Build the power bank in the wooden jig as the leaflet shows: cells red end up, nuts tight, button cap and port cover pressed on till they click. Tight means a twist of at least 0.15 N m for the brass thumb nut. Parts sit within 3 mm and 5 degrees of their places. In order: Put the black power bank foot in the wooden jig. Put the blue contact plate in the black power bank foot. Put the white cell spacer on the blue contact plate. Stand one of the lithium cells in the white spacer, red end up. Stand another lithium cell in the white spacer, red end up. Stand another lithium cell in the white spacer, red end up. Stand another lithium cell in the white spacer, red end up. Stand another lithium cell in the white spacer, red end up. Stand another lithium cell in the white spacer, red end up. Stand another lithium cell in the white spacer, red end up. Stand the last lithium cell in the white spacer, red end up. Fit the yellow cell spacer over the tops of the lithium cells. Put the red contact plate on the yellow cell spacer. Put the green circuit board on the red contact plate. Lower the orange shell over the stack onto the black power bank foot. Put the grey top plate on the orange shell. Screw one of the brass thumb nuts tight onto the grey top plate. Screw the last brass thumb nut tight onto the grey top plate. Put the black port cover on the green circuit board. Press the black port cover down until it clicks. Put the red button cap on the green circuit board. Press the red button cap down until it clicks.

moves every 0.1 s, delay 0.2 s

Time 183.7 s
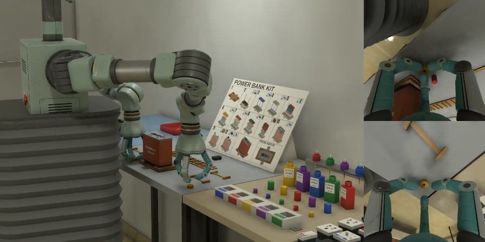C512 R505637698500600501568501427031t500476633i521512633m479512633e505544636 L456643779504600494462507592015t500516631i513493631m487493631e428585847

L500479500
L500466500e511477502
L500449500
L500437499500499500500
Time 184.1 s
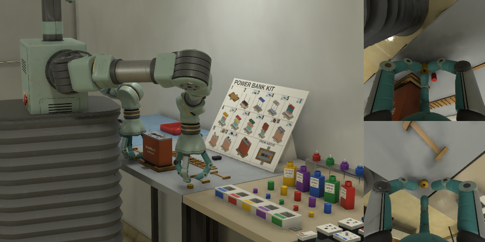C512 R505637698500600500568501427031t500476633i521512633m479512633e505544636 L456640779504600494462507592014t500516632i513493631m487493631e429584848

L505432496501495501500
L513436492502491502500
L527455484503488504500
L537477479503487504500
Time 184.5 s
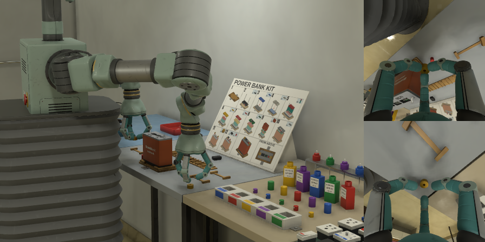C512 R505637698500600500568501427031t500476633i521512633m479512633e505544636 L457618778504600495459506591014t500516632i513493631m487493631e438568847

L535497480503489503500
L526505486502492502500
L513506493
R498498501 L504503497500498500500
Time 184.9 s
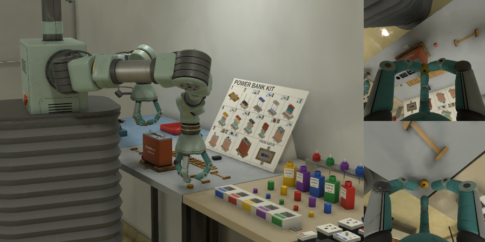C512 R505637698500600501568501427031t500476633i521512633m479512633e505544636 L468609772501600499447501585014t500516632i513493631m487493631e448563839

L499500500
hold
hold
hold
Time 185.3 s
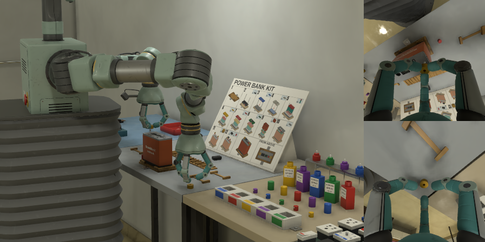C512 R505637698500600501568501427031t500476633i521512633m479512633e505544636 L471611771500600500444500583014t500516632i513493631m487493631e451564837

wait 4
L498500501
L498501501
hold
Lm510505494
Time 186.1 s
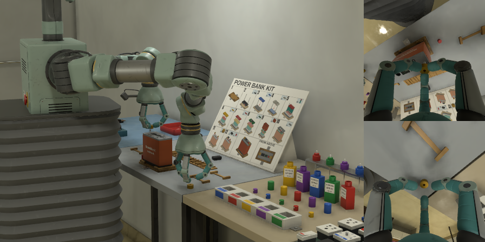C512 R505637698500600501568501427031t500476633i521512633m479512633e505544636 L471611771500600499444500583014t500516632i513493631m487493631e451564837

L499502500
L499505500
L499507500
L499507500
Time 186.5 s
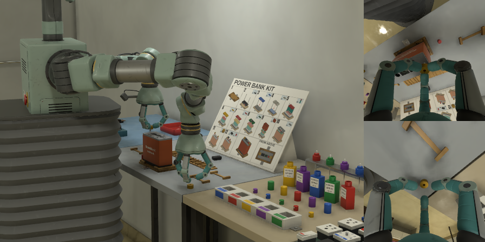C512 R505637698500600501568501427031t500476633i521512633m479512633e505544636 L471612771500600499444500583014t500516632i513493631m487493631e450565837

hold
hold
L499500500501500500500
hold
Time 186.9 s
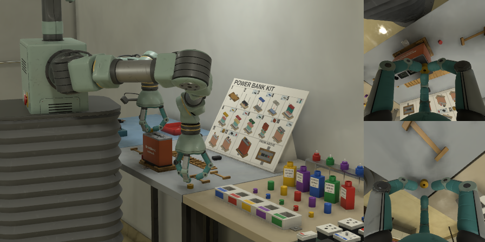C512 R505637698500600501568501427031t500476633i521512633m479512633e505544636 L471614771500600499444500583014t500516632i513493631m487493631e450567837

hold
L499500501500511500500
L499500501500525500500
L499500501500545500500
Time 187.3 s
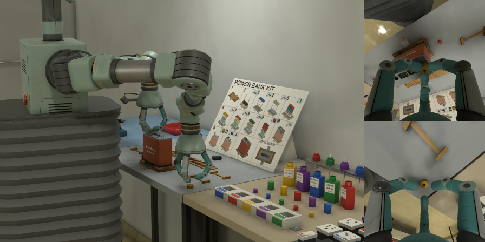C512 R505637698500600501568501427031t500476633i521512633m479512633e505544636 L471614771500600500444500583014t500516632i513493631m487493631e450566837

L499500500500560500500
L499500500500569500500
L499500500500573500500
L499500500500573500500
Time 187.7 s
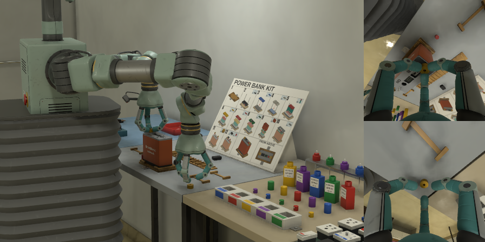C512 R505637698500600501568501427031t500476633i521512633m479512633e505544636 L471614771500600500485500599014t500516632i513493631m487493631e450562837

L499500500500574500500
L499500500500573500500
L499500500500573500500
L499500500500573500500
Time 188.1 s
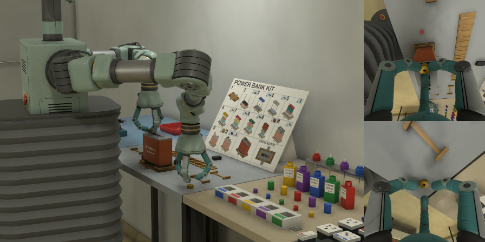C512 R505637698500600501568501427031t500476633i521512633m479512633e505544636 L471615771500600500568500574014t500516632i513493631m487493631e451553838

L499500500500573500500
L499500500500573499500
L499500500500573499500
L499500500500574499500
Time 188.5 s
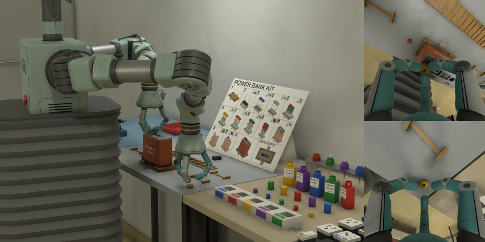C512 R505637698500600501568501427031t500476633i521512633m479512633e505544636 L471615771500600500600500493014t500516632i513493631m487493631e451545837

L499500500500574500500
L499500500500573500500
L499500499500573500500
L499500499500573500500
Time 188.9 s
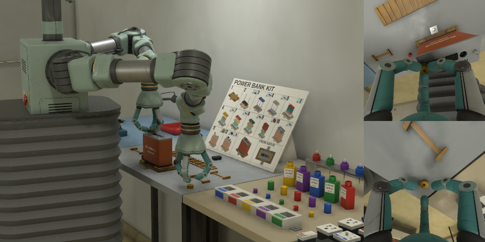C512 R505637698500600501568501427031t500476633i521512633m479512633e505544636 L471615771500600500556500417014t500516632i513493631m487493631e451538836

L499499499500574500500e502481492
L499500500500573500500
L499500500500573500500
L499499500500573500500i491507494m510503494
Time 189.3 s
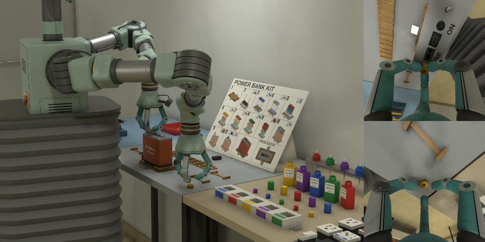C512 R505637698500600500568501427031t500476633i521512633m479512633e505544636 L471615771500600500460500408014t500516632i513492631m487493631e452529833

L499499500499573500500
L499499500499573500500
L498499500500573500500
L498500500500573500500
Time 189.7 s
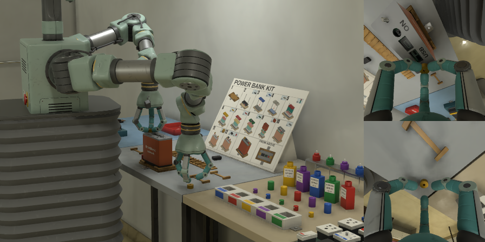C512 R505637698500600501568501427031t500476633i521512633m479512633e505544636 L471615771500600500407500463014t500516632i513493631m487493631e452525831

L498500500500570500500t500495497i493505495m507503496
L499500500500556500500t500498499i497502499m503501499
L499499500500539500500t500501500i501500500m499500500
L498500499500527500500t500502500i502499500m498499500e502482485
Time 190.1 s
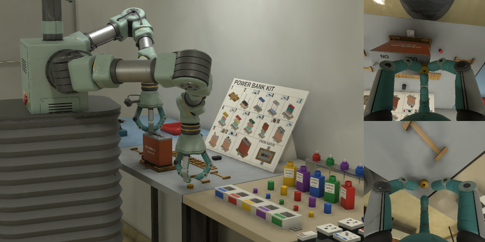C512 R505637698500600501568501427031t500476633i521512633m479512633e505544636 L471615771500600500413500549014t500516632i513493631m487492631e452521829

L499500500500516500500t500503500i503498500m497498500e502466472
L499499500501498500500t500504500i503498500
L499497500501475500500t500503500m498498500e501485487
L498498500500452500500i502499500
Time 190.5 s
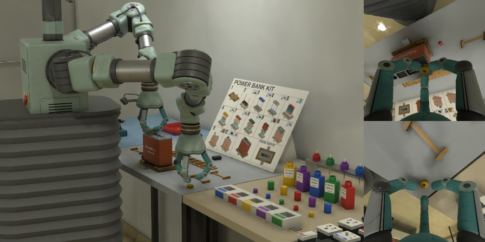C512 R505637698500600500568501427031t500476633i521512633m479512633e505544636 L471615771500600500441500580020t500519632i515492632m484491631e452510821

L499498501500437500500i502499501m498499501
L499499502500429500500i501499501
L499499501500427500500e500509507
L498500500500427499500
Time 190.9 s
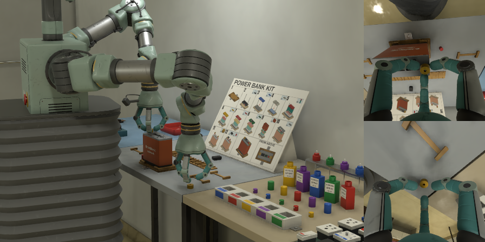C512 R505637698500600501568501427031t500476633i521512633m479512633e505544636 L471615771500600500411500545025t500521632i518491632m483490631e452511822

L498499499500427499500
L498499500500427500500
L499499501500427500500
L499499501500427500500e500512508
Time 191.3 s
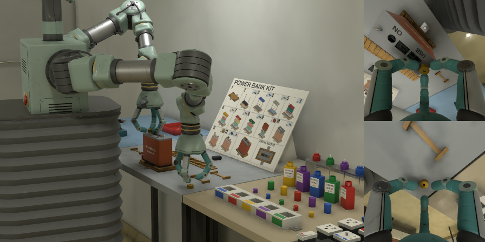C512 R505637698500600501568501427031t500476633i521512633m479512633e505544636 L471615771500600500409500458026t500521632i518490633m482490632e452514824

L499499501500427499500
L499499500500427499500
L498499500500427500500
L498499500500427500500e500512508
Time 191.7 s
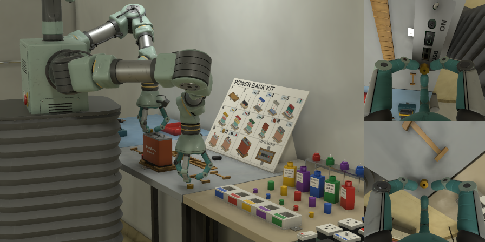C512 R505637698500600501568501427031t500476633i521512633m479512633e505544636 L471615771500600500476500403026t500521632i518490633m482490632e452518827

L499499500500427500500
L499499500500427500500
L499499500500427500500
L498499501500426500500
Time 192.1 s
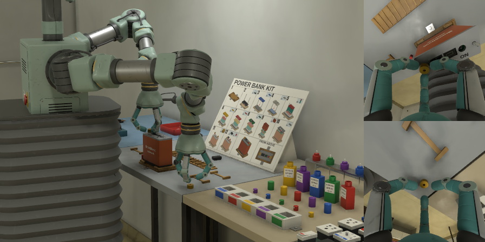C512 R505637698500600501568501427031t500476633i521512633m479512633e505544636 L471615771500600500569500428026t500521632i518490633m482490632e452524830

L499499501500427500500e500516505
L498499500500427500500
R498501500 L499499500500427500500
R498508500 L498499500500427500500
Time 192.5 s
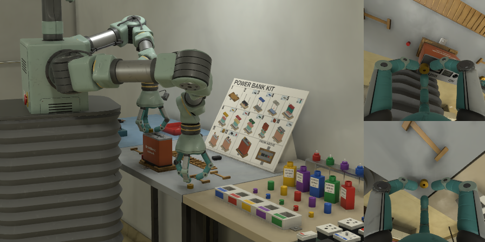C512 R505637698500600501568501427031t500476633i521512633m479512633e505544636 L471615771500600500600500499026t500521632i518490633m482490632e452529833

R497514500 L499499500501427500500
R498516499499500499500 L499499500501427500500e501518503
R498513499 L499499500500427500500
L499499500500427499500
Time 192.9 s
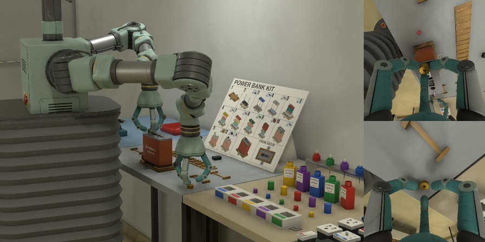C512 R505639698500600500568501427031t500476633i521512633m479512633e505546637 L471614771500600500563500577026t500521632i518490633m482490632e452535835

R498502500t500507500i494497500m506496500 L498499500500431500500t500495500i496502500m504502500
Rt500504500i496498500m504498500 L499499500500441500500
Rt500504498i496497497m504497497 L499499500500457500500i495502500m504502500e499526504
Rt500504500i496497500m504497500 L499499500500476500500t500496500i495502500m504502500
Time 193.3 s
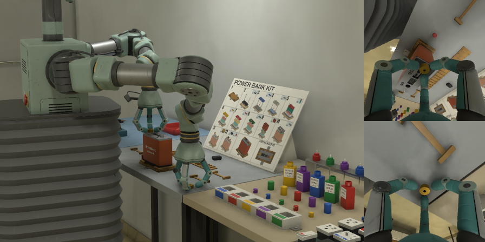C512 R505643698500600500568500427030t500478633i520512633m480512633e505548638 L471614771500600500480500598025t500520632i518490633m482490632e451542837

Rt500503500i496498500m504498500 L499500500500490500500t500502500i496502500m504503500
Rt500503501 Lt500500499i498501499m501501499
Rt500499500i500501500 Lt500497497i494503495m505504496
Rt500502498i496498497m504498497 Lt500493496i491505492m508505493
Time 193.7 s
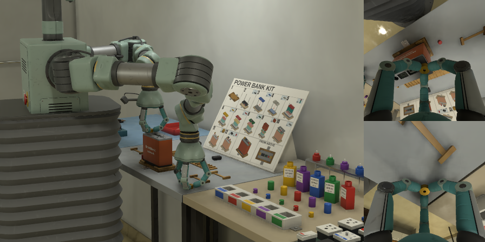C512 R505643698500600500568500427018t500483633i515508632m485508633e506548638 L471614771500600500444500583016t500517633i513492633m486491633e451548837

Rt500505496i492495494m508495494 Lt500494497i493504494m507504495
Rt500507495i490494493m509495493 Lt500496498i494503496m506504496
Rt500505497i492495495m508496495 L498498501
hold
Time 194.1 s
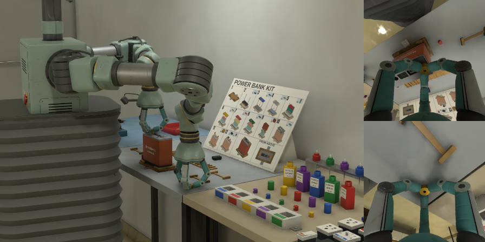C512 R505643698500600500568500427015t500484631i513508631m487507632e505548638 L471615771500600500444500583015t500516631i513493632m487492631e451549837

hold
Rm508496495 L498499501500511500500
L498499501500524500500
L498499501500545500500t500496498i493504496
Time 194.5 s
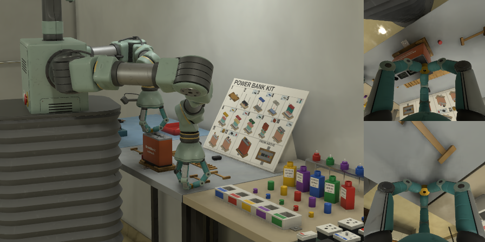C512 R505643698500600500568500427014t500484631i513507631m487507632e506548638 L471615771500600500444500583015t500516631i513493632m487492632e451548838

Rt500506497i491495494m509496494 L498499501500560500500t500495497i493506494m508504495
Rm509495494 L499498501500570500500t500494497i492507494m509505494
L499499501500572500500
L499498501499573500500
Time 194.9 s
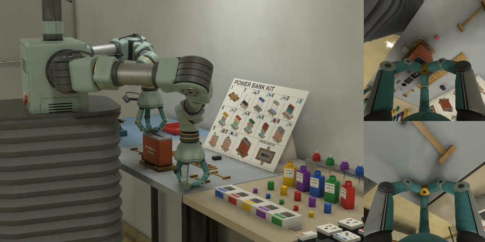C512 R505643698500600500568500427014t500485631i513507631m487507631e505548638 L471615771500600500496500600014t500516631i512492632m487493632e451543837

L499498501499573500500e500478495
L499498501500573500500
L499499501500573499500
L499499500500573499500
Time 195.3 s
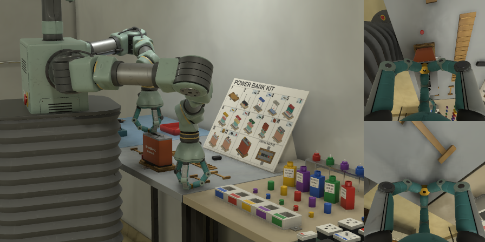C512 R505643698500600500568500427014t500485631i513507631m487507631e506548638 L471615771499600500576500565014t500516631i512492632m487493632e452536835

L499499500499573500500
L499498500500573500500
L499498500500573500500
L499498500500573500500e501482492
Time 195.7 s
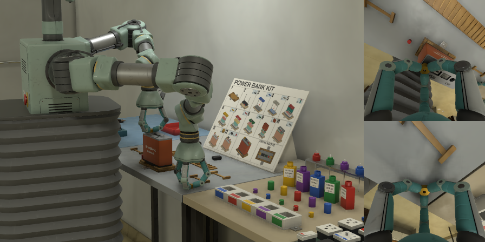C512 R505643698500600500568500427014t500485631i513507631m487507631e505548638 L471615771500600500598500482014t500516631i512492632m487493632e452530833

L499498500500573500500
L499498500500573500500
L499499500500574500500
L499499500500574500500
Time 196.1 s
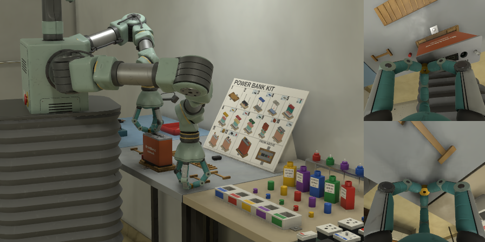C512 R505643698500600500568500427014t500485631i513507631m487507631e505548638 L471615771500600500557500418014t500516632i512492632m487493632e452525831

L499498500500573500500e500486492
L498498500500573500500i492508493
L498498500500573500500
L498498500500573500500
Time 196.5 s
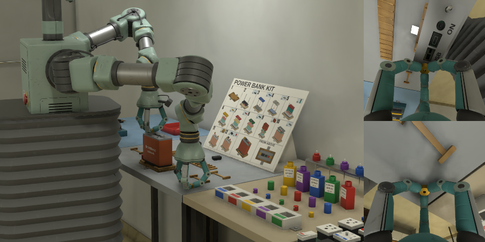C512 R505643698500600500568500427014t500485631i513507631m487507631e505548638 L471615771500600500470500404014t500516632i512492632m487493632e452520829

L499498500500573500500
L498498500500573500500e501488491
L499498500500573500500
L498498501500573500500
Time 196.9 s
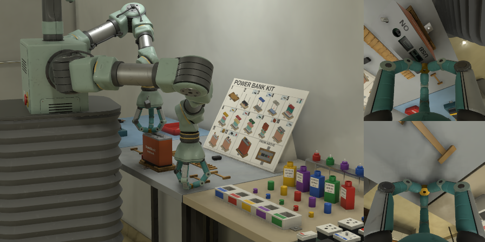C512 R505643698500600500568500427014t500485631i513507631m487507631e505548638 L471615771500600500403500474014t500516632i513493632m487493631e452515825

L499499501500571500500t500495497i493505495m507503496
L498498501500562500500t500498499i498502499m502501499
L498498501500547500500t500501500i501500500m499500500e500490490
L498498501500519500500t500502500i502499500m498499500
